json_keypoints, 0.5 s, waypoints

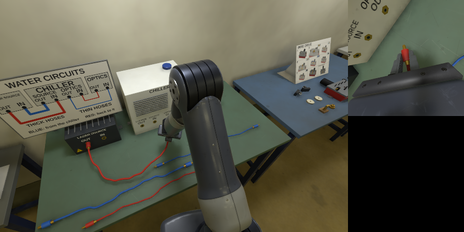R 557 109 70, 49 -1 -87, -24 -96 -13, 19. Base. Camera 21 145 772, 69 -8 -72, -11 -99 0
{"arm": {"points": [498.1, 109.8, 174.2, 561.8, 127.8, 72.2, 552.3, 90.3, 67.2]}, "base": [0.0, 0.0, 0.000]}

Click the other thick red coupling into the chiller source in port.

{"arm": {"points": [522.5, 111.8, 154.0, 592.4, 165.9, 72.1, 596.6, 146.9, 65.8]}, "base": [-0.1, -0.1, 0.000]}
